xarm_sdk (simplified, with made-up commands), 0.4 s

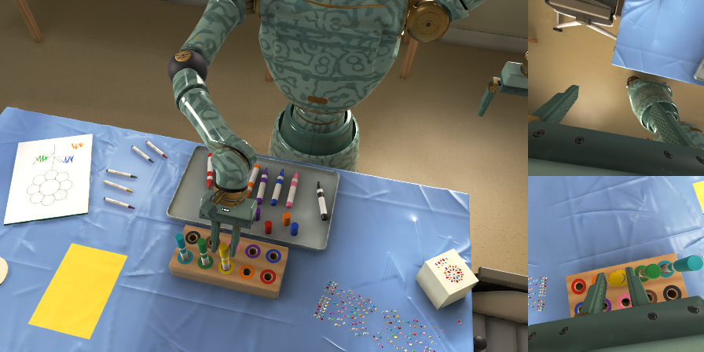R 745 -117 139, 50 -1 -86, -1 -100 0, 30. L 362 440 304, 0 0 -100, 0 -100 0, 110. Base. Camera 1195 73 1046, -58 -13 -80, -23 97 1
right.set_servo_cartesian([745.1, -116.6, 139.2, 179.9, -30.3, -0.8])
right.set_gripper_position(235)
left.set_servo_cartesian([362.4, 439.8, 303.9, 179.9, 0.1, -0.1])
left.set_gripper_position(850)
base.move(0.0, 0.0, 0.0)

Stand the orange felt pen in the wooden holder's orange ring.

right.set_servo_cartesian([699.9, -118.7, 125.0, 179.9, -17.9, -1.0])
right.set_gripper_position(208)
left.set_servo_cartesian([362.7, 439.8, 303.6, 179.9, 0.1, -0.1])
base.move(0.0, 0.2, 0.0)
